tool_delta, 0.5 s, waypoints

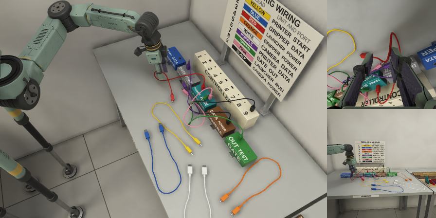R -9 787 744, 21 98 -2, 13 -1 99, 34. Base. Camera 896, 0 82 57, 100 0 0

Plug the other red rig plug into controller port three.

R477481501518500583500 B500500500
